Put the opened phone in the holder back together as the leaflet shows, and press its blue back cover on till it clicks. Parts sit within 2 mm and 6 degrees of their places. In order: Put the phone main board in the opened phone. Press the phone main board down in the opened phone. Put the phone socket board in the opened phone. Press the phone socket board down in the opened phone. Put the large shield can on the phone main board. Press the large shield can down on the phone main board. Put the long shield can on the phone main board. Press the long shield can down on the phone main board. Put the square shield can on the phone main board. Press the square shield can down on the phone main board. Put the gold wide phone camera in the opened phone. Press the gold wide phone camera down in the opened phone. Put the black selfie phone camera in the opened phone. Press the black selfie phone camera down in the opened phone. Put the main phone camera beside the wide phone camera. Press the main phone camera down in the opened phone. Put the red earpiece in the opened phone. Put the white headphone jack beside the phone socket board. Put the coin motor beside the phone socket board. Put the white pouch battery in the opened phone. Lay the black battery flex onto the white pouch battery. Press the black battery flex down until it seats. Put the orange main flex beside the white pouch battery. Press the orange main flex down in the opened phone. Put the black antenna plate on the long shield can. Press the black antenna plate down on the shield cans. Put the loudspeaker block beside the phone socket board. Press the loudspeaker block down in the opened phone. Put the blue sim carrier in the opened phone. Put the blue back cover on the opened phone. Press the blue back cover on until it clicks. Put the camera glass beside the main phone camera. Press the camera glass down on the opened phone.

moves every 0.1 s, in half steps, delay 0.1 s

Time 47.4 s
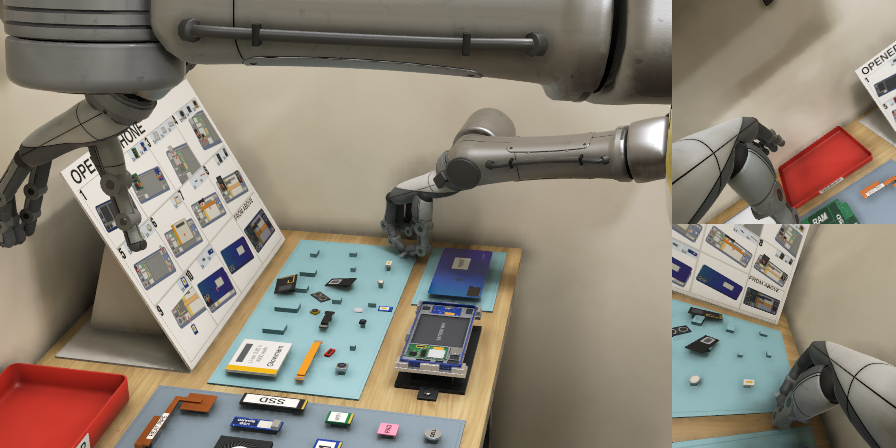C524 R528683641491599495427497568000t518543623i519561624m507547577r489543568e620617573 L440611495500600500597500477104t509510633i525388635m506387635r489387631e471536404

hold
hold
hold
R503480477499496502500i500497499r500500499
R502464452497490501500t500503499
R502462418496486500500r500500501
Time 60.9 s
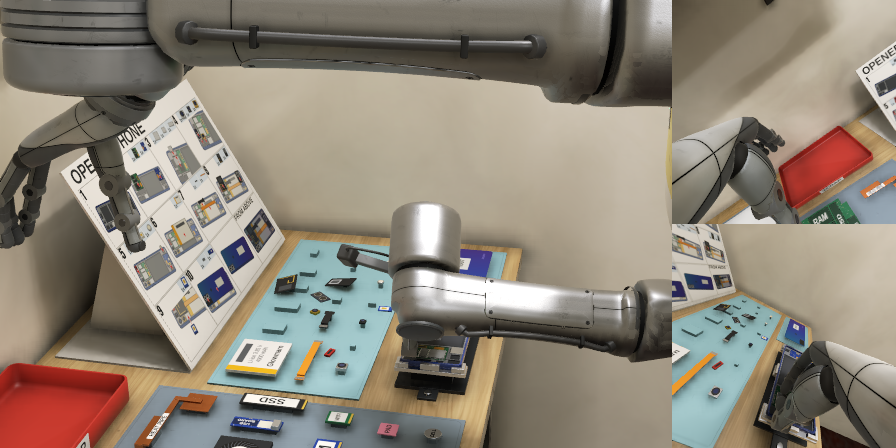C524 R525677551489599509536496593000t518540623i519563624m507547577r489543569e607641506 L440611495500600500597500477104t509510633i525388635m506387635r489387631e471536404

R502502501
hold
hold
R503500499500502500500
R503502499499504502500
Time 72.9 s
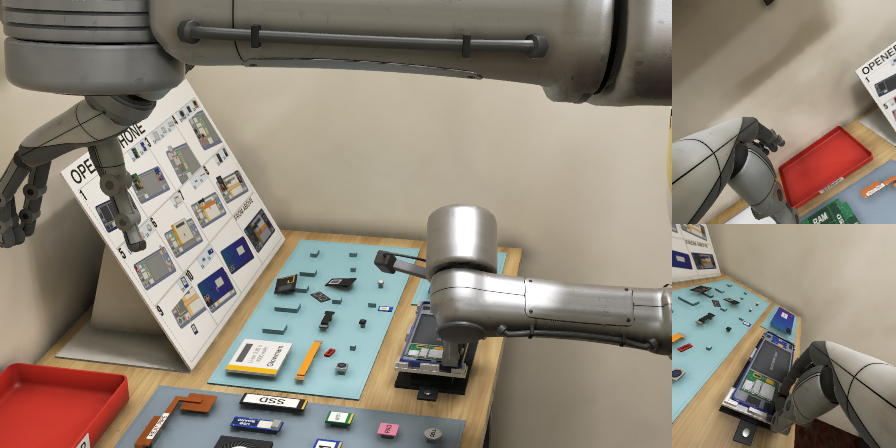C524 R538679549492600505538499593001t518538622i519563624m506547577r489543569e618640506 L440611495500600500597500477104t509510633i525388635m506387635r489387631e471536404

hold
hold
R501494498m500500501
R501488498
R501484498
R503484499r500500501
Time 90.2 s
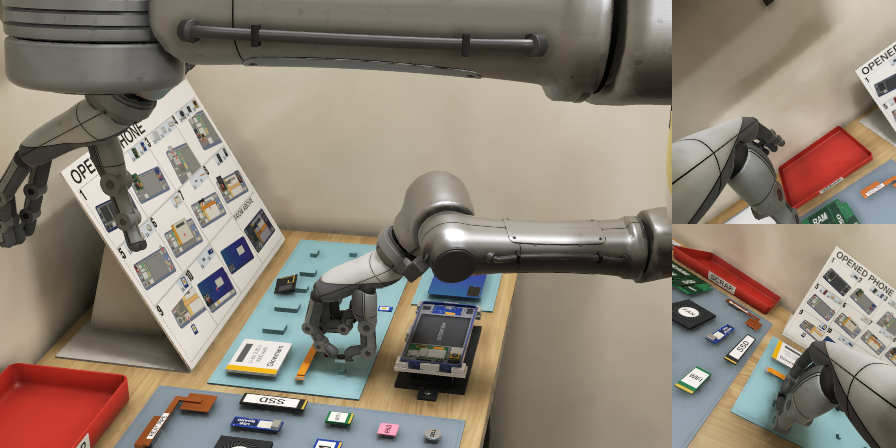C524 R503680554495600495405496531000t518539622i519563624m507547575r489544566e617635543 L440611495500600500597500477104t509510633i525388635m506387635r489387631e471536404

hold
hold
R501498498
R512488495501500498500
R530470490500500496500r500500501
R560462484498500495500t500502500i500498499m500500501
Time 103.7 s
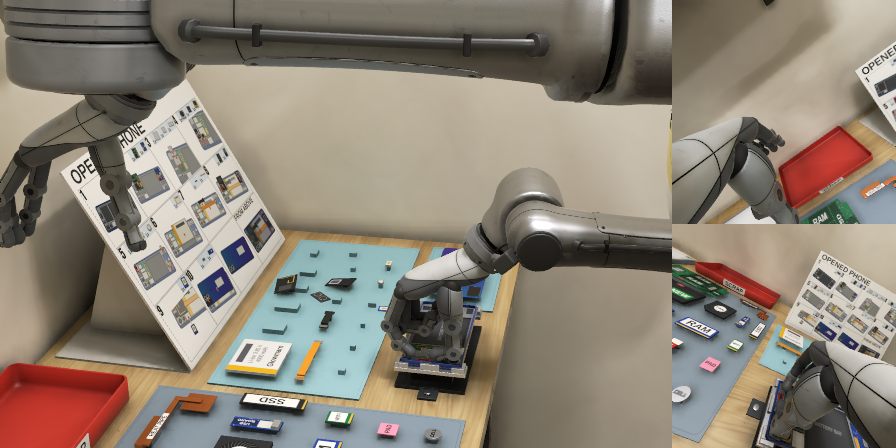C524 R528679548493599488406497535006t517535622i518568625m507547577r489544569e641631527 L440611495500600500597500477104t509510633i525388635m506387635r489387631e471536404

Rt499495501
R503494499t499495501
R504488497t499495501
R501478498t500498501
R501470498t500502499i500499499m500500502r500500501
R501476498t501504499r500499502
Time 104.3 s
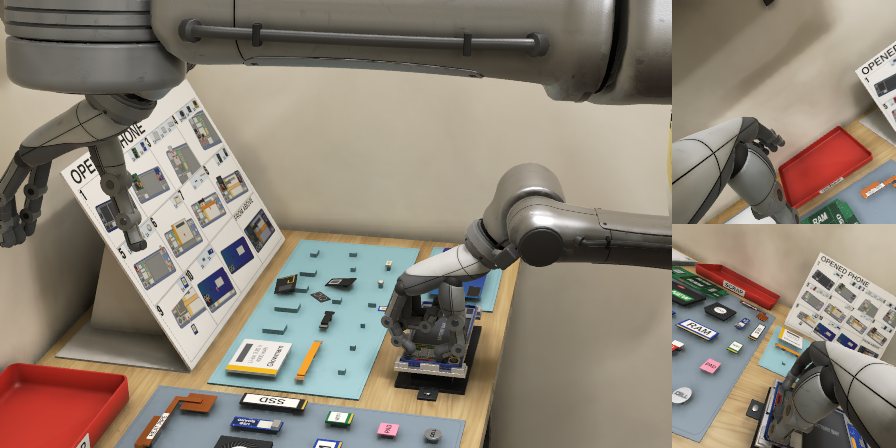C524 R528676548492599488406497535012t516530623i518569625m507547577r489544569e641631528 L440611495500600500597500477104t509510633i525388635m506387635r489387631e471536404

Rm500500502
Rr500500502
Rm500500501r500500501
R501498503500502500500t500501500i500499500
R500490522501512498500
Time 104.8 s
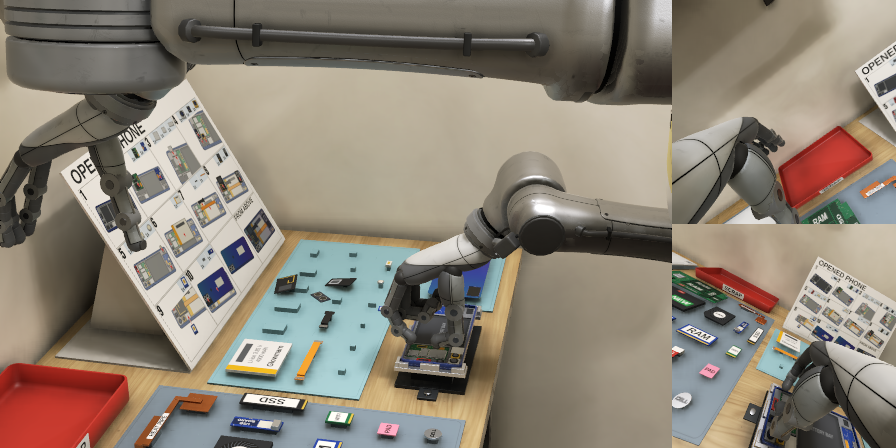C524 R528674548492599488407497536007t517534622i518568624m507547580r489543571e641631528 L440611495500600500597500477104t509510633i525388635m506387635r489387631e471536404

R499484546503526499500t500501500
R495484576503542499500i500499500
R492488599503554499500
R492492613504560497500e439522505
R492496617504560497500e434518523
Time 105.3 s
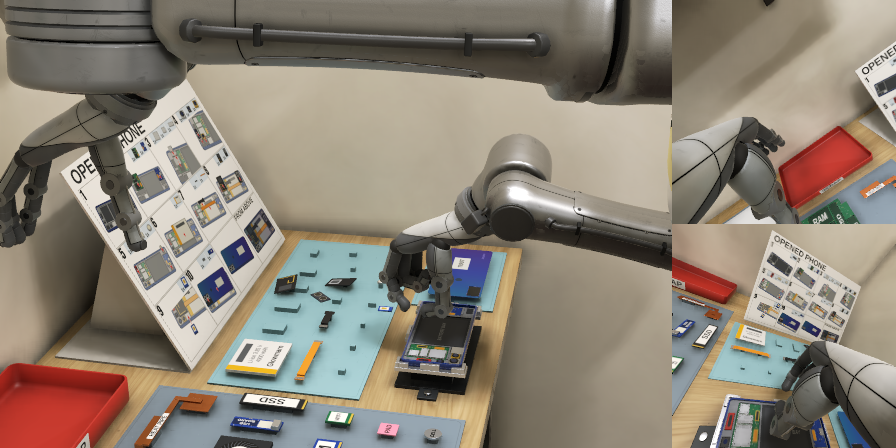C524 R526671570490599492427498568006t517535622i518567624m507547580r489543571e631635525 L440611495500600500597500477104t509510633i525388635m506387635r489387631e471537404

R491498619504560497500e422520516
R490500616504560497500e417516522
R491502614505562496500e413512530
R491506614505562496500e403508531
R489510613505560496500e396504532
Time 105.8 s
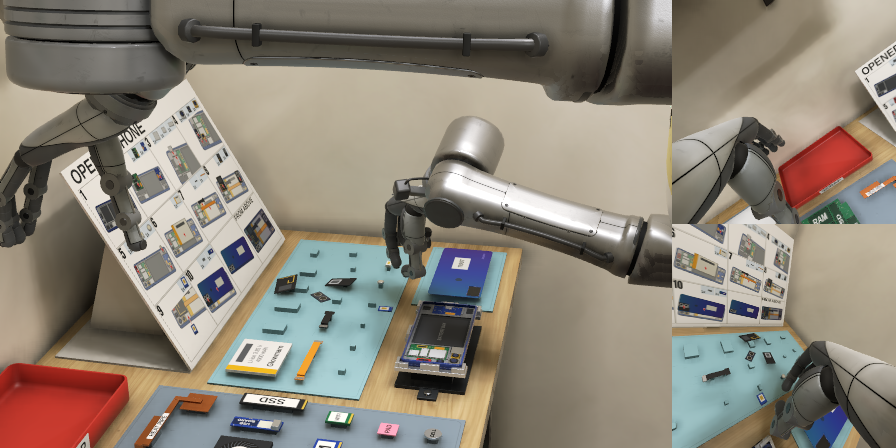C524 R523672601490599499473498596006t517535622i518567624m507547580r489543571e610639533 L440611495500600500597500477104t509510633i525388635m506387635r489387631e471536404

R490512612505560496500e393496537
R491518605502562496500e391488541
R492522595502560496500
R495526567502548496500
R498526539504534497500
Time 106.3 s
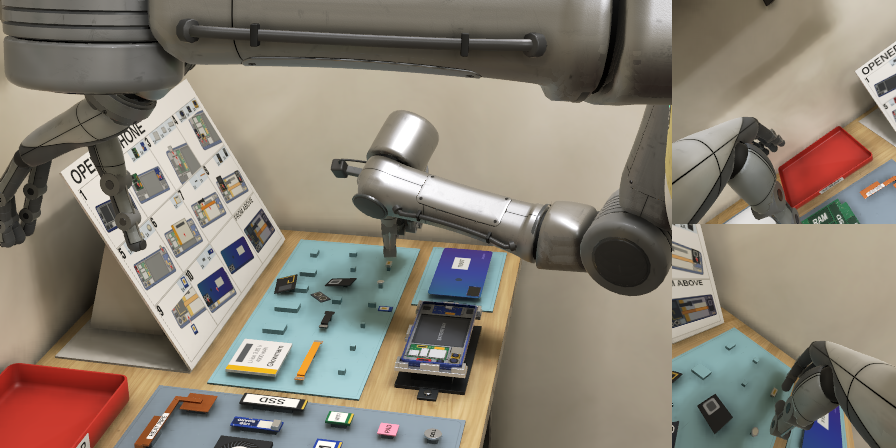C524 R521678627494600503524499597006t517535622i518567624m507547580r489543571e585636542 L440611495500600500597500477104t509510633i525388635m506387635r489387631e471536404

R501518516504520497500
hold
hold
hold
R501504498
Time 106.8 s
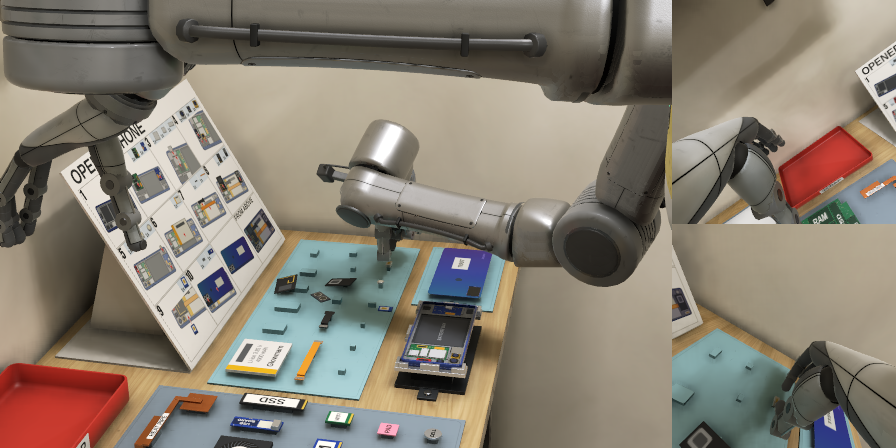C524 R521681629495600505532497595006t517535622i518567624m507547580r489543571e581635543 L440611495500600500597500477104t509510633i525388635m506387635r489387631e471536404

R503512499
R503514499
R502512496
R502508496
R501504498
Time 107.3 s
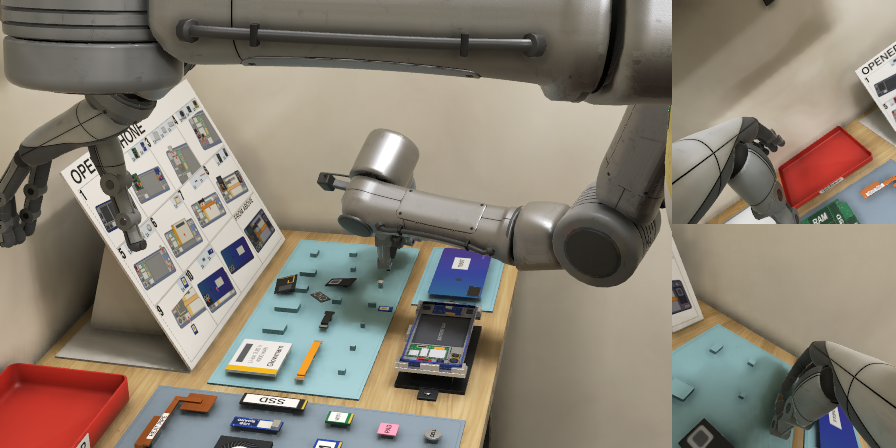C524 R521684629495600505532497595006t517535622i518567624m507547580r489543571e581635543 L440611495500600500597500477104t509510633i525388635m506387635r489387631e471536404

hold
hold
Rt500502500i500498500
Rt501505500i501495500
Ri501495500
Rt501505500i501494500
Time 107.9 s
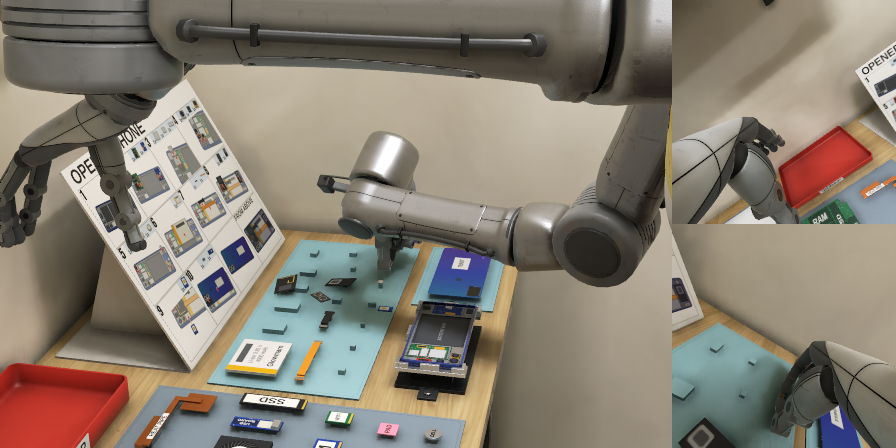C524 R521685629495600505532497595000t518538622i519563624m507547580r489543571e581635543 L440611495500600500597500477104t509510633i525388635m506387635r489387631e471536404

Rt500501500i500499500
Rt500503499i500496498m500500499r500500499
R502498496m500500497r500500497
R502490496t501504499i501495498r500500497
R502484496m500500497r500500497
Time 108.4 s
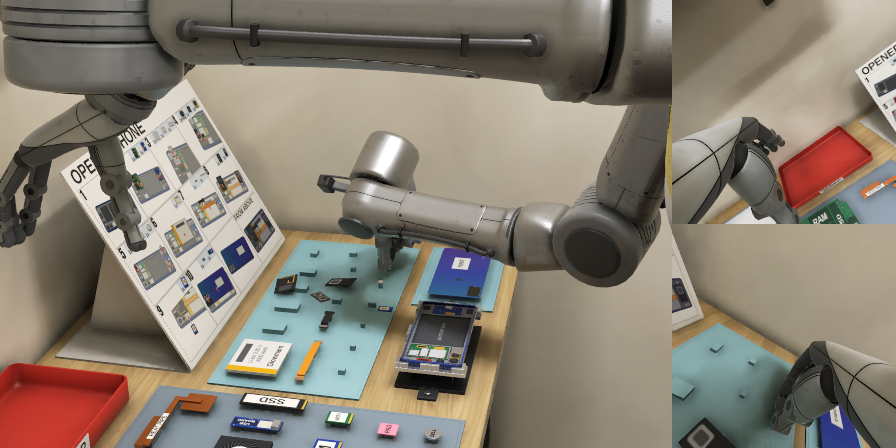C524 R521684629495600505532497595000t518538623i519563625m507547577r489543568e581635543 L440611495500600500597500477104t509510633i525388635m506387635r489387631e471536404

R501476498m500500497r500501497
R501474498
R501482498
hold
hold
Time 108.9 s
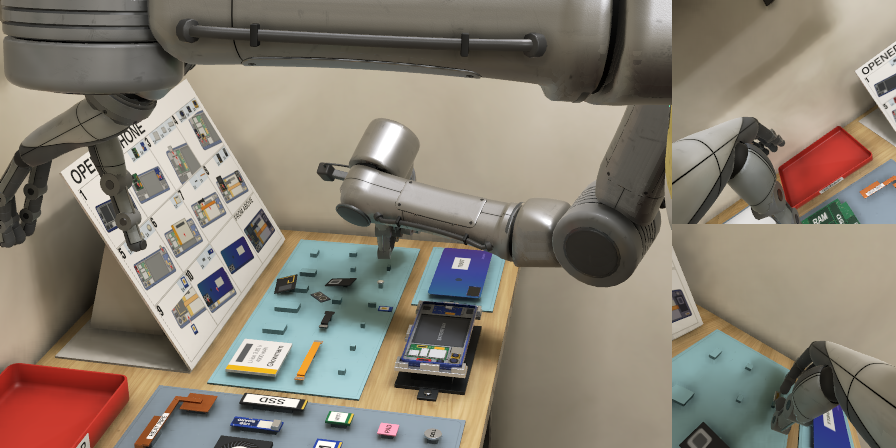C524 R521680629495600505532497595000t518539623i519562624m507547574r489544566e581635543 L440611495500600500597500477104t509510633i525388635m506387635r489387631e471536404

R511482483499500502500
R522466462i500497499m500501500
R536464433496502503500t500503499i500498499e545516469
R548470410496504503500m500500501r500500501e577516477
R556480399496504503500e587514470
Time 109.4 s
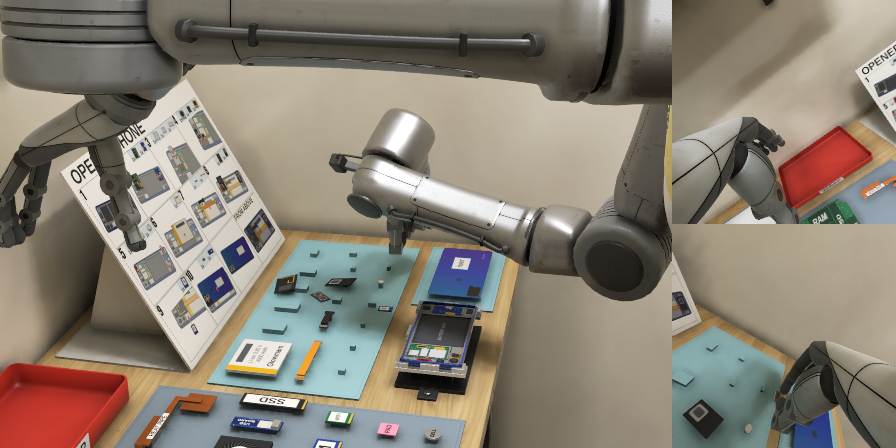C524 R529673614493600504534499594000t518539623i519562624m507547575r489544566e591638537 L440611495500600500597500477104t509510633i525388635m506387635r489387631e471536404

R558488395495504502500m500500502r500500502e587508470
R557496392495504502500e591502477
R557500394495504502500t500502499e583500469
R554504399495504502500e565502448
R548508410495504502500e549502440
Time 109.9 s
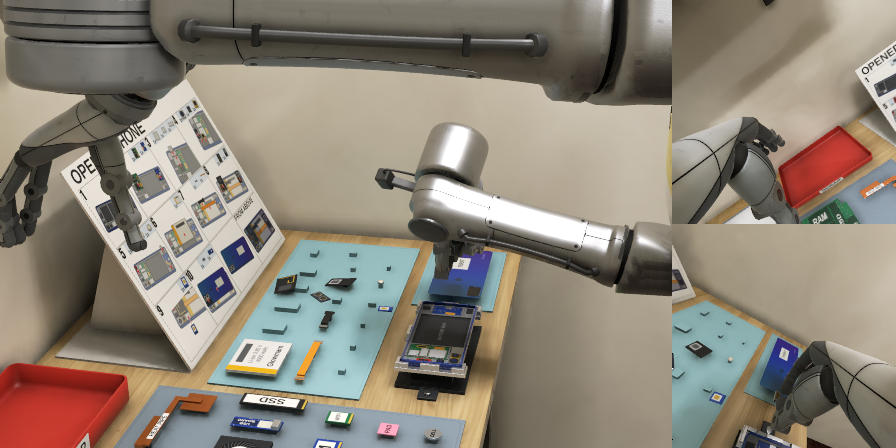C524 R543673588491600501537503593000t518539623i519562624m507547576r489544568e614639526 L440611495500600500597500477104t509510633i525388635m506387635r489387631e471536404

R537514431495504502500m500500501e543498464
R526518453i500498499r500499501e538492492
R515516476e525492513
R505510491e511494519
R501504498
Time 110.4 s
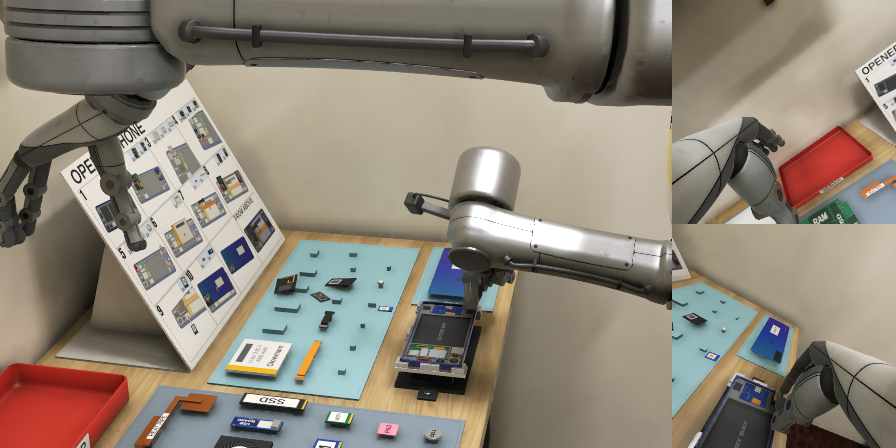C524 R548676579490600499539504592000t518539623i519562624m507547577r489543569e624638523 L440611495500600500597500477104t509510633i525388635m506387635r489387631e471537404

hold
hold
hold
R501502498500498500500
R501504498502494501500
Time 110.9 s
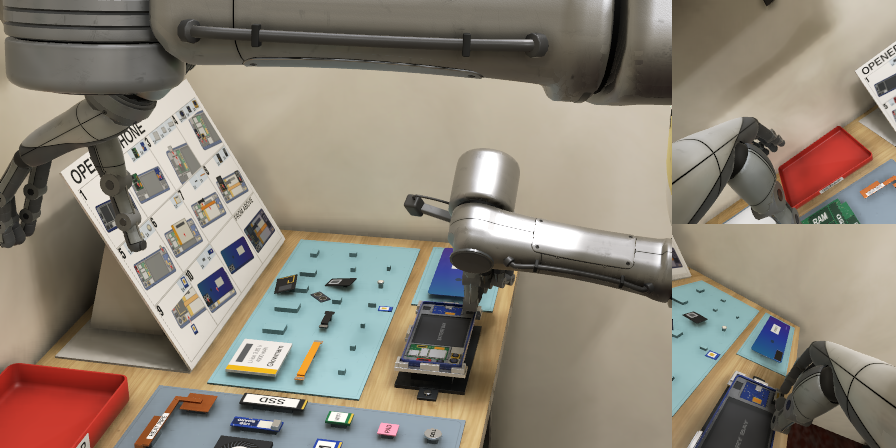C524 R547677579490600499538505593000t518539623i519562624m507547577r489543569e624638523 L440611495500600500597500477104t509510633i525388635m506387635r489387631e471536404

R502504496
R502502496
hold
R501500498
Rt500501500i500499500
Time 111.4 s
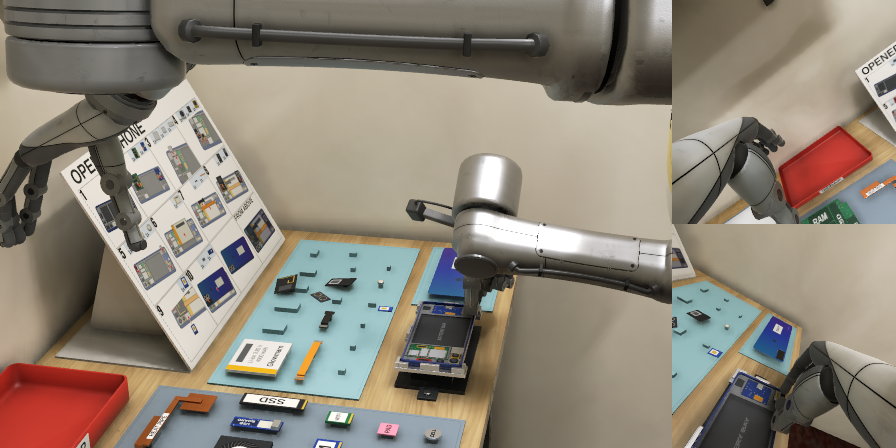C524 R547678579490599499536504593000t518539623i519562624m507547577r489543569e625637523 L440611495500600500597500477104t509510633i525388635m506387635r489387631e471536404

Rt500499500i500501500
hold
Rt500499500i500502500
Rt500498500
Rt499496500i499505501
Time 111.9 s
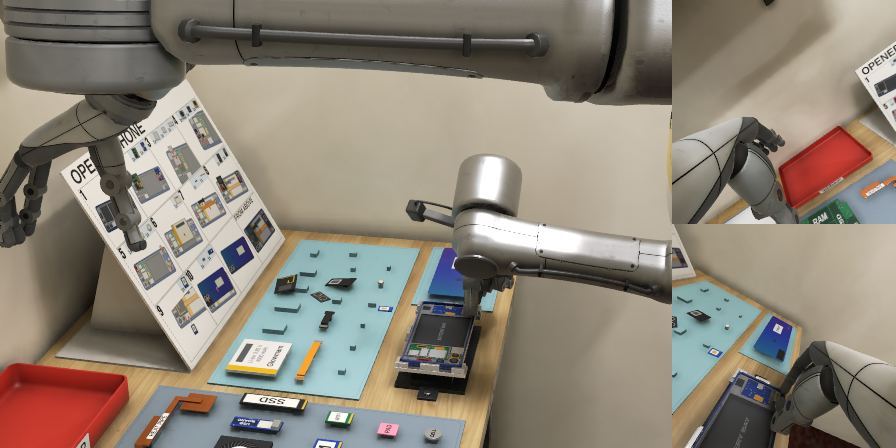C524 R547678579490599499536504593002t517537623i519563624m507547577r489543569e625637523 L440611495500600500597500477104t509510633i525388635m506387635r489387631e471536404

Rt500497500
Ri499505501
Ri499504501
Ri499504501
R503494499
R503488499
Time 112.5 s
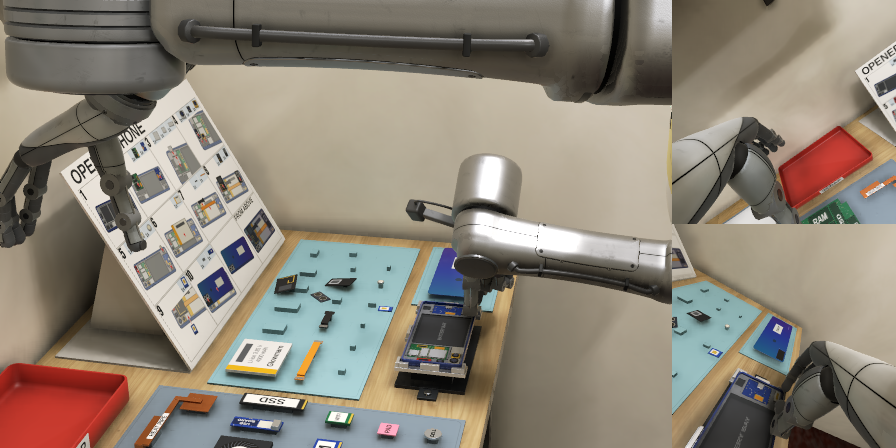C524 R548678579490599499536504593007t517535623i518568625m507547577r489543569e625637523 L440611495500600500597500477104t509510633i525388635m506387635r489387631e471536404

R501478498i500500499m500500501r500500501
R501470498i500498499m500500502r500500502
R501478498i500497499
R501490498m499500502
Rr500500501
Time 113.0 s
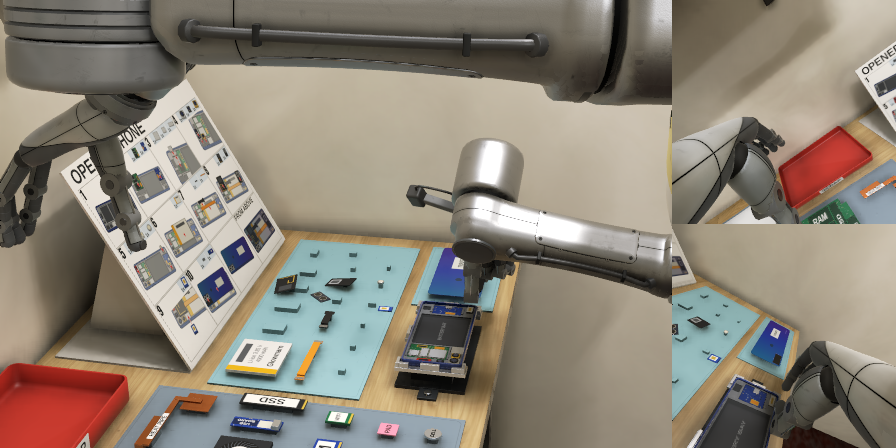C524 R548673579490599499536504593006t517535623i518567624m507547579r489543571e624638524 L440611495500600500597500477104t509510633i525388635m506387635r489387631e471536404

Ri500499500
R499496502t500502500i500498500
R485490517501498498500t500502499r500500499
R467482537503496499500t500501500r500500501e461502545
R445484564504494497500r500500501e441500567
R429492581504492497500e426496574
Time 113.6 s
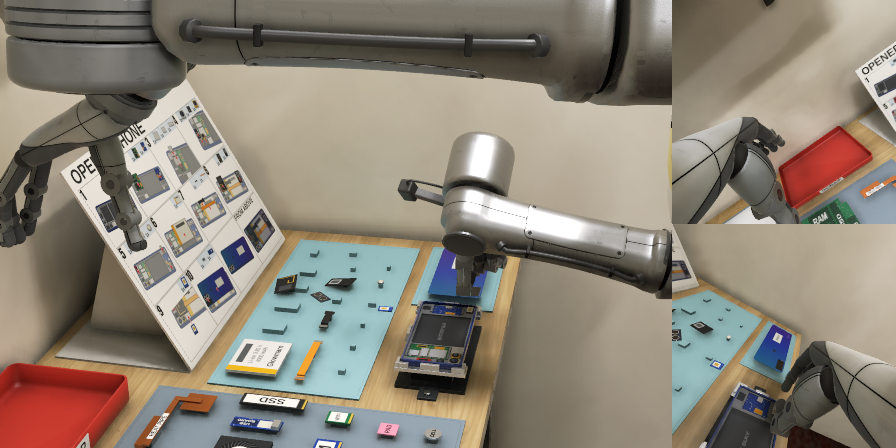C524 R543671585491600500534503594004t517536622i518566624m506547580r489543571e617638532 L440611495500600500597500477104t509510633i525388635m506387635r489387631e471537404

R422500590504492497500e420490573
R422506590505492498500r500500499e421486570
R428516584505492498500e426484561
R438526574505492498500e436482550
R457532550505494498500e454486533
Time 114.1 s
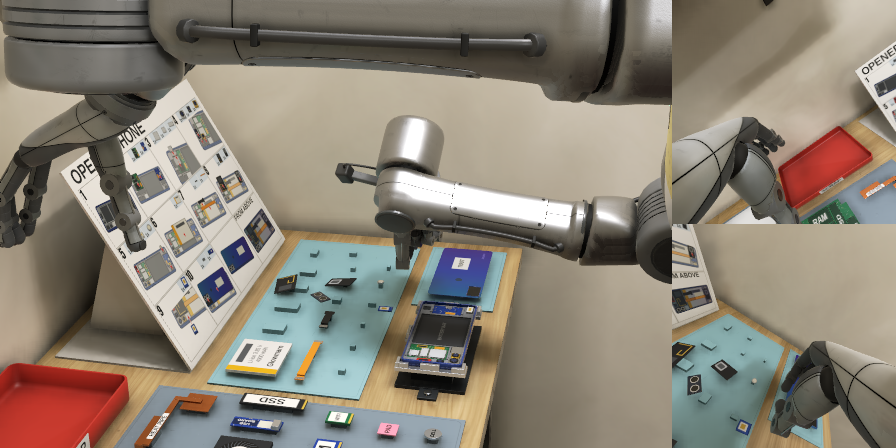C524 R521675610495600503527499596004t517536623i518566624m506547580r489543571e598634549 L440611495500600500597500477104t509510633i525388635m506387635r489387631e471536404

R477534527504496500500
R492522512
hold
hold
hold
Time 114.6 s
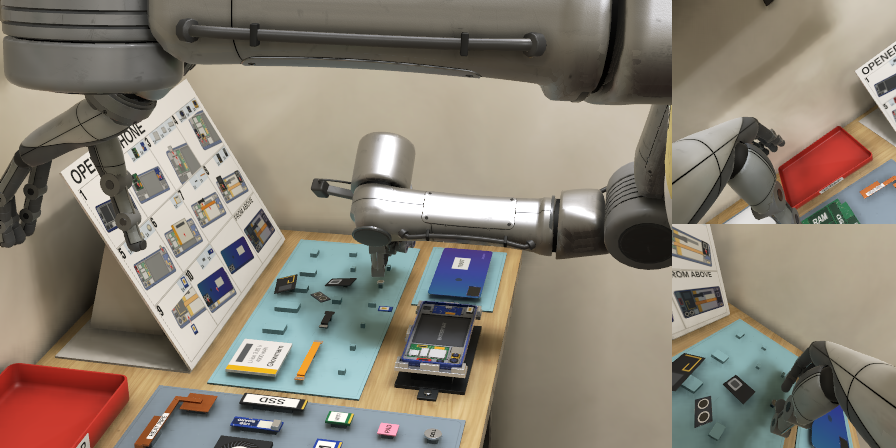C524 R518680614495600504525497597004t517536623i518566624m506547580r489543571e595633551 L440611495500600500597500477104t509510633i525388635m506387635r489387631e471536404

R499510497
R501522498
R501522498500498500500
R502514496
R502508496
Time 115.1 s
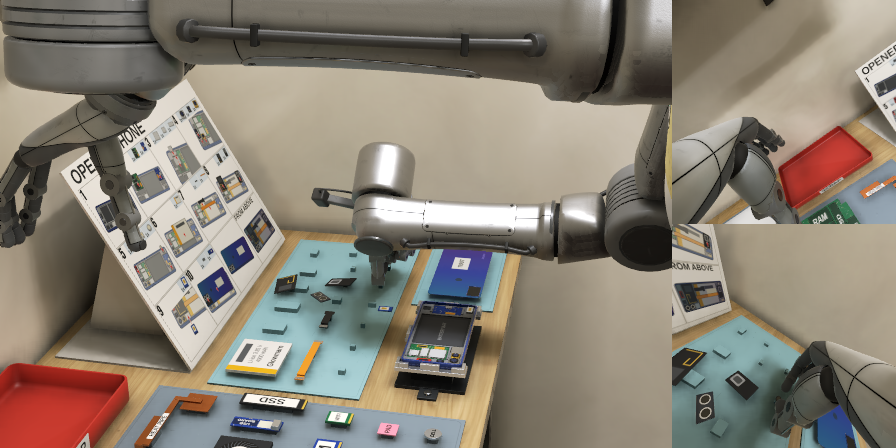C524 R518684614495600504524497597004t517536623i518566624m506547580r489543571e595634550 L440611495500600500597500477104t509510633i525388635m506387635r489387631e471536404

R503504499
hold
hold
Rt500502500i500498500
Rt501506500i501495500
Ri501494500
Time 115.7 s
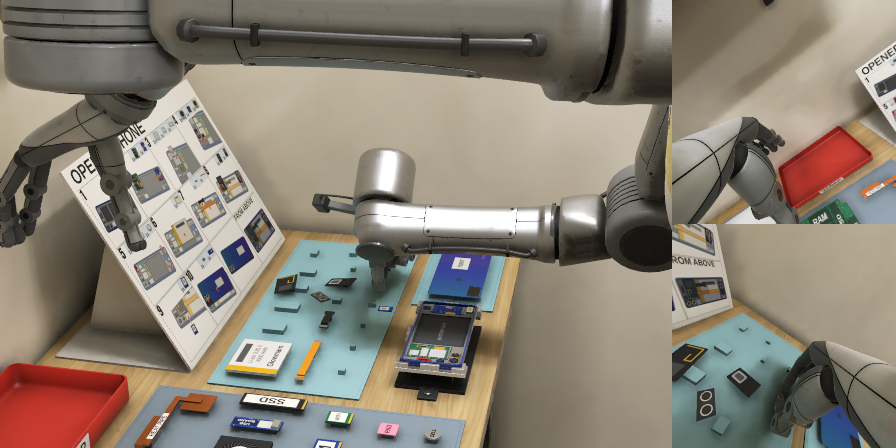C524 R518685614495600504524497597003t517537623i518565624m506547580r489543571e595634550 L440611495500600500597500477104t509510633i525388635m506387635r489387631e471536404

Rt501506500i501494500
Rt501505500i500494500
Rt500503499i500498499
Rt500504498i500497497m500500498r500500498
R502494496m500500497r500500497
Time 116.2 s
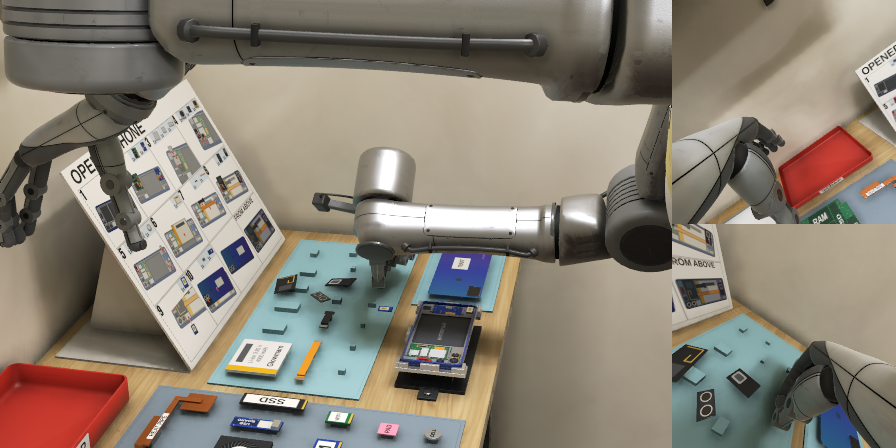C524 R518685614495600504524497597000t518542623i519560625m506547580r489543571e595634550 L440611495500600500597500477104t509510633i525388635m506387635r489387631e471536404

R502484496m500500496r500500497
R501476498m500500497r500500497
R501476498
R501482498m500500498r500501498
hold
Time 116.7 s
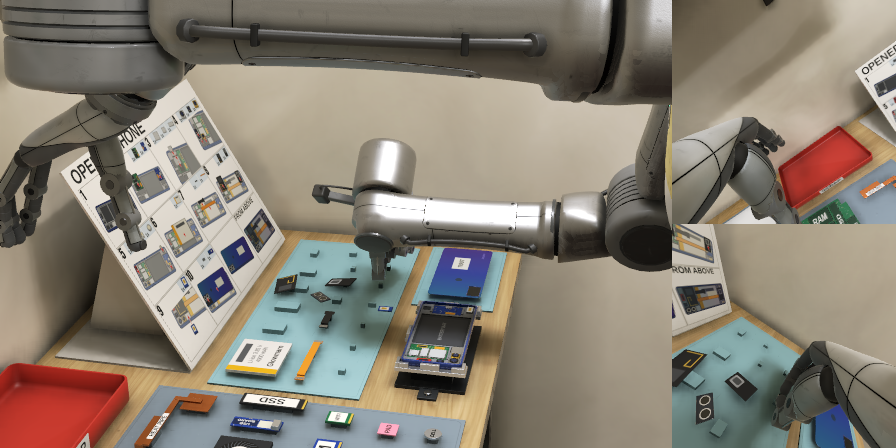C524 R518681614495600504524497597000t518542623i519561624m507547575r489543566e595634550 L440611495500600500597500477104t509510633i525388635m506387635r489387631e471536404

hold
hold
R509480478503502499500t500503498i500497499
R520466452504504500500m500500501
R536466422506504501500t500502499i500498499r500500501e538516461
R546478398508506502500e549520444
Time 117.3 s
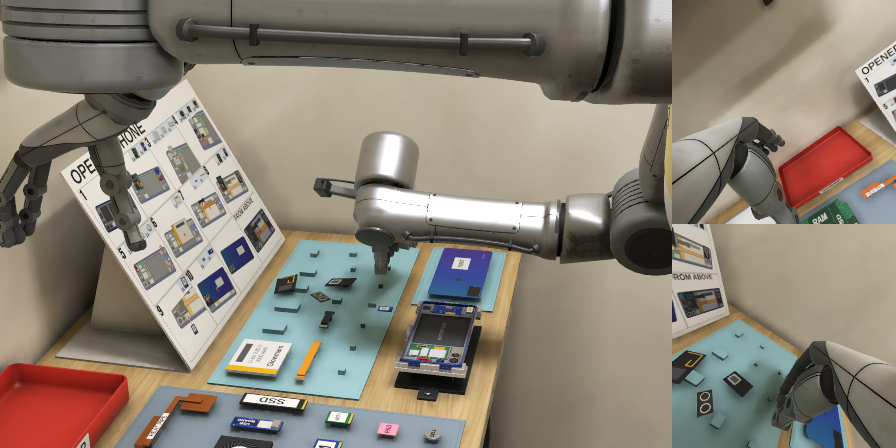C524 R521675606494600507526495596000t518542622i519561624m507547574r489544566e600636545 L440611495500600500597500477104t509510633i525388635m506387635r489387631e471536404

R551490391509506500500t500501500m500500501r500500502e550520433
R547498396509506500500m500500502e545516431
R536508417506506501500e533510445
R525514443504504500500
R513516471r500499501
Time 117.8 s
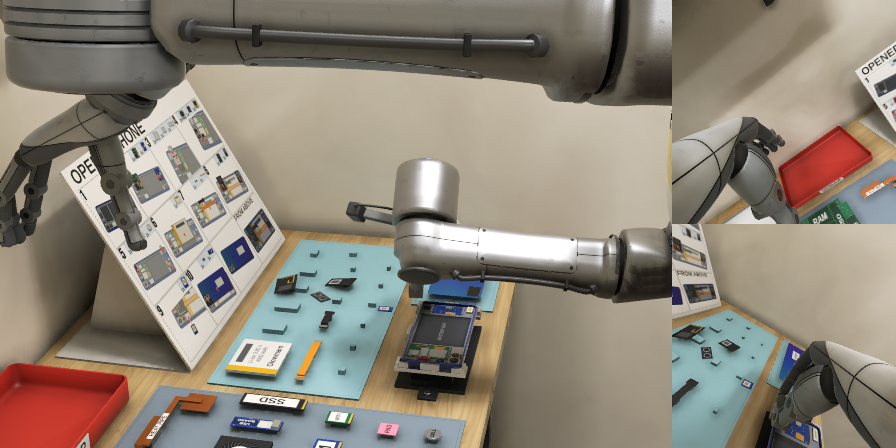C524 R531675584494599514531488594000t518542623i519561624m507547576r489544568e612639530 L440611495500600500597500477104t509510633i525388635m506387635r489387631e471536404

R505512489m500500501
hold
hold
hold
R503498499498502495500
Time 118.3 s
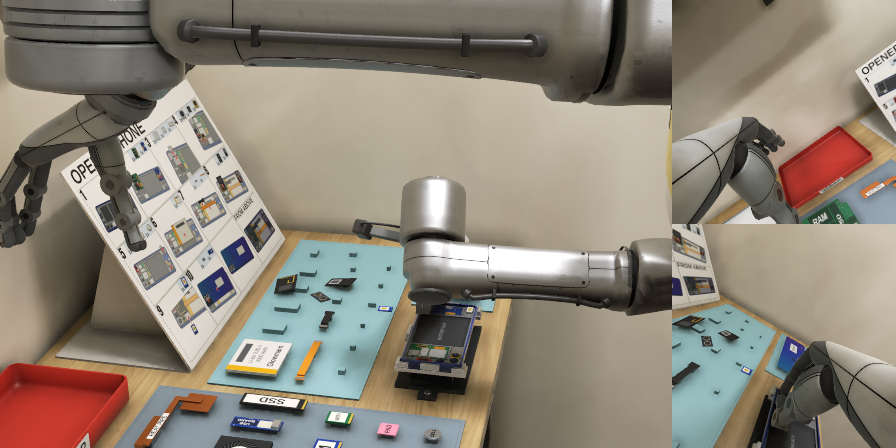C524 R532677582494599515531488594000t518542623i519561624m507547577r489543568e612639529 L440611495500600500597500477104t509510633i525388635m506387635r489387631e471536404

R503498499496502491500
R501500498497500492500
R501504498
hold
R504502497
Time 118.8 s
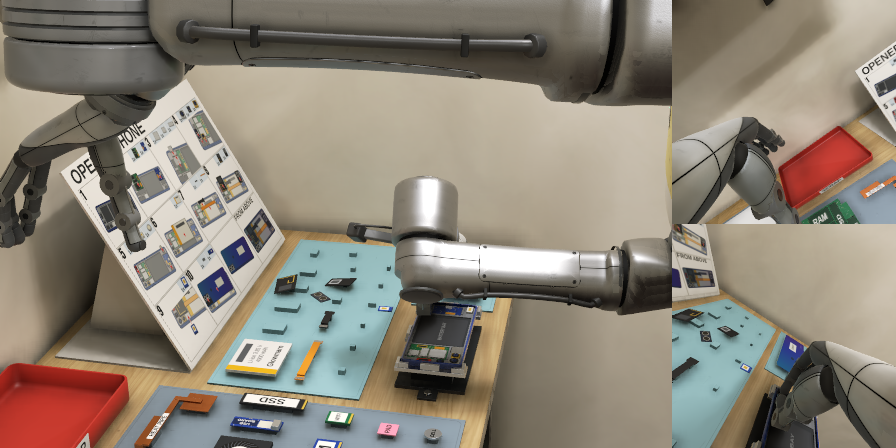C524 R532678582499599513531488594000t518542623i519561624m507547577r489543568e610639530 L440611495500600500597500477104t509510633i525388635m506387635r489387631e471536404

hold
Ri500499500
Rt500501500
Rt500499500i500501500
hold
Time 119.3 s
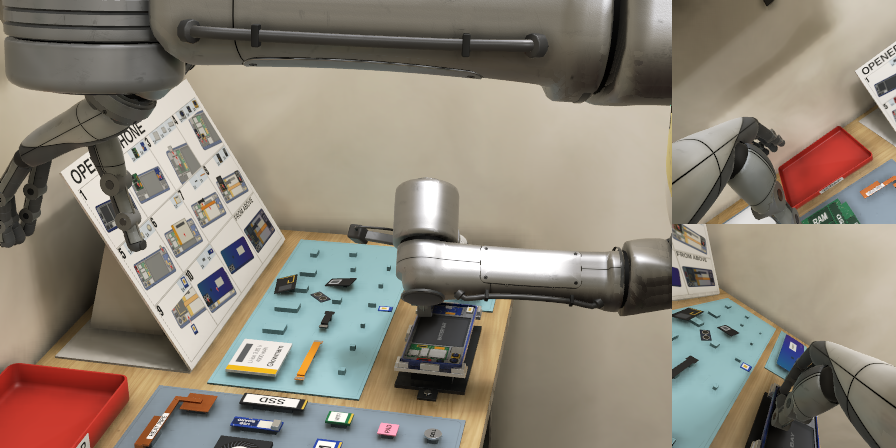C524 R532679582499599513531488594000t518542623i519561624m507547577r489543568e610639530 L440611495500600500597500477104t509510633i525388635m506387635r489387631e471536404

R501498498t500498500i500501500
Rt499495500i499504500m500500502r500500501
Ri499503500r500500502
Rm500500502
hold
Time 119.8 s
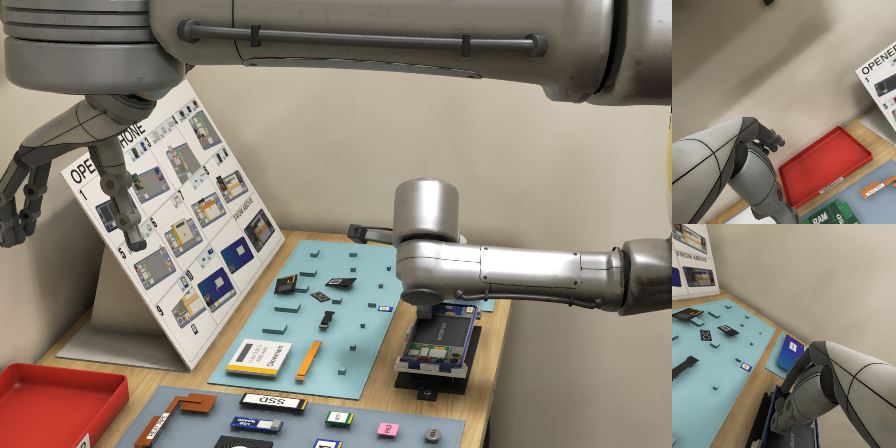C524 R532678582499599513531488594002t517537622i519564624m507547579r489543570e610639530 L440611495500600500597500477104t509510633i525388635m506387635r489387631e471536404

Ri500501500
hold
R501494498i500501500
R501488498
R503476499
R503470499r500500501
R501478498m500500501
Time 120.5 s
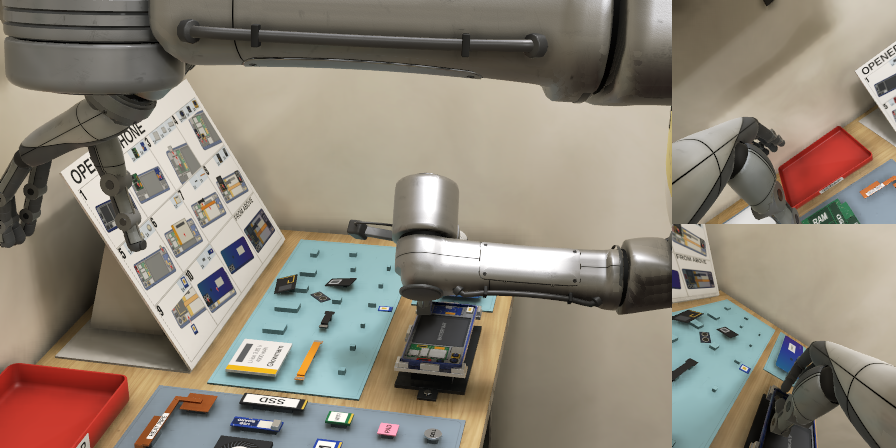C524 R532675582499599513531488594003t517537623i519565624m507547579r489543571e610639530 L440611495500600500597500477104t509510633i525388635m506387635r489387631e471536404

hold
hold
hold
R484486492492486503500t499497500i499503500
R463476485482468504500t499493500i499506500e496494529
